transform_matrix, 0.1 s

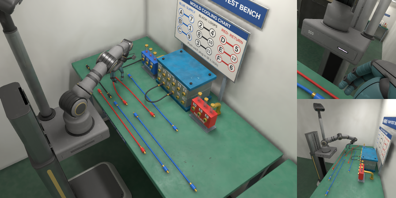R 392 197 133, -9 -42 -91, -99 -6 12, 27, tips 13 19 104, 20 59 105, 6 60 105. Base. Camera -93 -894 1190, 37 59 -72, 84 -54 0
matrix: 0.103 -0.991 -0.088 0.392 -0.908 -0.057 -0.415 0.197 0.406 0.123 -0.905 0.133; gripper: 0.027; thumb: 0.013 0.019 0.104; index: 0.020 0.059 0.105; middle: 0.006 0.060 0.105
base: 0.000 0.000 0.000

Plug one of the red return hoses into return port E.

matrix: 0.103 -0.991 -0.088 0.391 -0.908 -0.058 -0.416 0.197 0.407 0.123 -0.905 0.134
base: 0.001 -0.023 0.000
